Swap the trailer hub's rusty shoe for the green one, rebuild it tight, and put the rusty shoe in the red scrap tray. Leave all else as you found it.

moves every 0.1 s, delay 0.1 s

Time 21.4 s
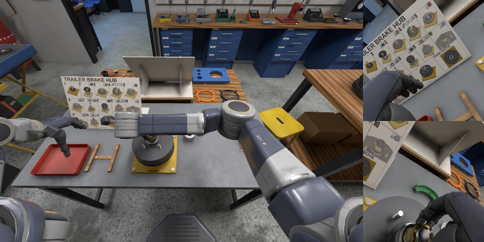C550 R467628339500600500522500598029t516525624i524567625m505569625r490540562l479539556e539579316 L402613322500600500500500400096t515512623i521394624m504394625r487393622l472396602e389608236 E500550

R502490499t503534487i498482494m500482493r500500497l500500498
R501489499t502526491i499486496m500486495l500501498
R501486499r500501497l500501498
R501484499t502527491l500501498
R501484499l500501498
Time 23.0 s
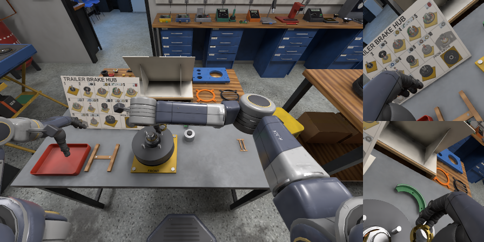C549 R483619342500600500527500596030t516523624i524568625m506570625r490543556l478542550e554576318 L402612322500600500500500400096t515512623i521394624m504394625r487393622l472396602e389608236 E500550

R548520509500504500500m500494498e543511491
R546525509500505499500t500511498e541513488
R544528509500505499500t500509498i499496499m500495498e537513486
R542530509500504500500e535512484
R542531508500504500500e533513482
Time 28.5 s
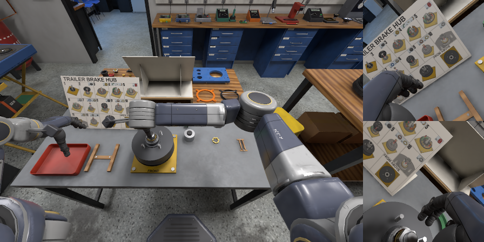C549 R467620339500600500481500598050t515515625i524579626m507579625r490540566l479539560e551573319 L402612322500600500500500400096t515512623i521394624m504394625r487393622l472396602e388607236 E500550

R500510499501499500500
R500520499
R501523499e502510498
R501520499500500501500e501508498
R501511499e502505499
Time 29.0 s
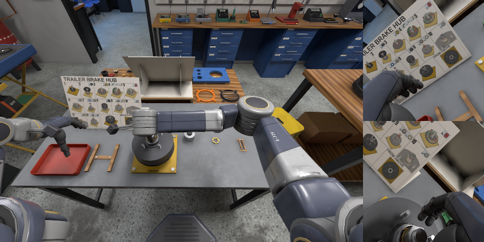C549 R467628339500600500480500598050t515515625i524579626m507579625r490540566l479539560e551577318 L402613322500600500500500400096t515512623i521394624m504394625r487393622l472396602e389608236 E500550

R502503499
hold
Rt500504500i500496500m500496500
Rt500505500i500495500m500495500
Rt500505500i500495500m500495500
Rt500504500i500494500m500495500
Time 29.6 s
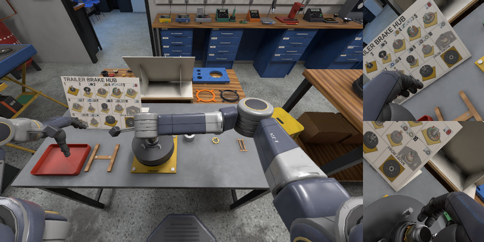C549 R467630339500600500481500598044t515517625i524576626m507576625r490540566l479539560e551578318 L402613322500600500500500400096t515512623i521394624m504394625r487393622l472396602e389608236 E500550

Rt500504500i500494500m500495500
Rt500504500i500494500m500495500
Rt500500499i500494500m500495500
Rt500499500i500494500m500500499
Rt501510499i499496499m500496499l500500499
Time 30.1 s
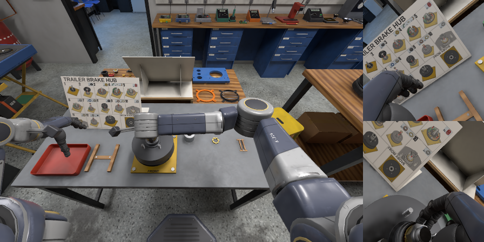C549 R467630339500600500481500598034t515521625i524568626m507570626r490540566l479539560e551578318 L402612322500600500500500400096t515512623i521394624m504394625r487393622l472396602e389608236 E500550

Rt502526493i498490496m499489496r500500498l500500498
Rt503532490i498487495m499486495r500500497l501500497
Rr500500497
R500499499500497500500i498484496m500486495r500500497l501501497
R500499499500484500500r500500497
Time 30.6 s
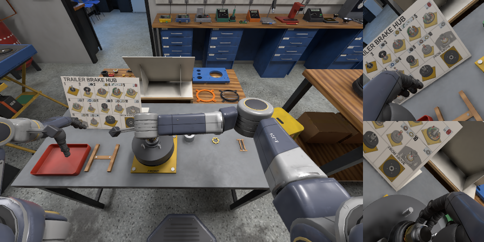C549 R467630339500600500480500598029t514524624i524568625m506568625r490540563l479539557e551578318 L402612322500600500500500400096t515512623i521394624m504394625r487393622l472396602e388608236 E500550

R500499499500471500500t504532488i497482494m500485494r500500497l500500498e527497500
R500499499500465501500t502536486i497480493m500484494r500500497l500500498
R499499498500463501500t498540483i497478492m500484493l500500498
R498499496500462500500t495539483i497477492m501485493r500501497l500501498e522495498
R498499496500465500500t495530489i498482494m501489495r500501499e517495498
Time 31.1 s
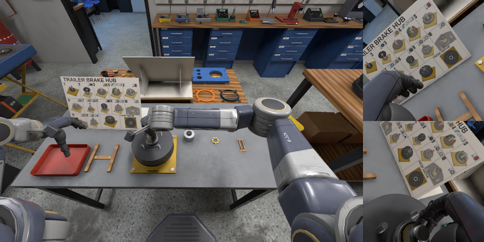C550 R467630339500600501431500572028t522524624i524568626m504565625r490540559l479540553e565576317 L402613322500600500500500400096t515512623i521394624m504394625r487393622l472396602e388608236 E500550

R499499497500478501500t500511498i499494499m501496499r500500501l500500501e508498499
Rt507499500i500501500m499499500
Rt507498500i500503500m499501500
Rt505498500i500504500m500502500
Rt503498500i500505500m500503500
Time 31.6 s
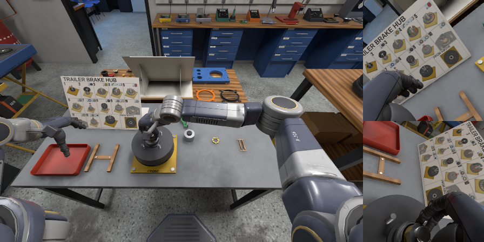C550 R467630339500600501414499551033t520521625i524569626m504568625r490540559l478540554e568576317 L402612322500600500500500400096t515512623i521394624m504394625r487393622l472396602e388608236 E500550

R501499498t498490500i500511500m501513500r500500502l500499502
R502499499500500500500t495483499i500515500m502522499r500498503l501498503
Rt494487500m502517500r500498503
Rt496495500m501507500r500500502l500500502
Rm500499500r500500502l500500502
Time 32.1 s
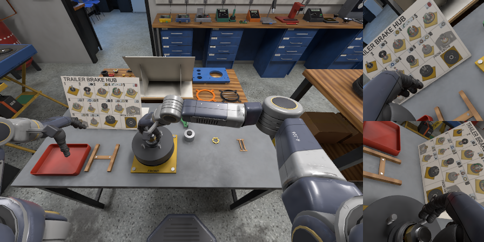C549 R467630339500600501414499551066t518506624i524585626m506588625r491539562l479538556e568576317 L402612322500600500500500400096t515512623i521394624m504394625r487393622l472396602e388608236 E500550

hold
Rt499501500r500500502l500500502
hold
Rl500501501
R499500498499500499500r499501501
R492504494497500495500
R484507491494500490500
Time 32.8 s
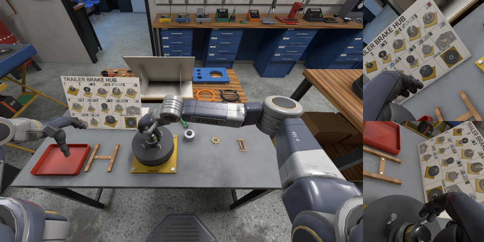C549 R466630338501600499414502551066t515506625i524587626m506587625r490540565l479539559e564575318 L402612322500600500500500400096t515512623i521394624m504394625r487393622l472396602e388608236 E500550

R479505495493500488500
R480501501494500489500
R489499505497500494500
R500498507
R511499509
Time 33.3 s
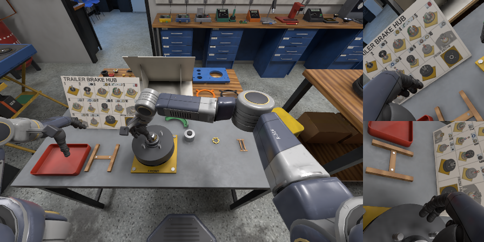C550 R458632338518598489416521550066t516506625i524587626m506587625r490540566l478539559e550573319 L402613322500600500500500400096t515512623i521394624m504394625r487393622l472396602e389608236 E500550

R517499512
R512499517t495502500e507499500
R504499521t493503500e497499500
R493499519t492507500e486499500
R483499512t495510500e479500499
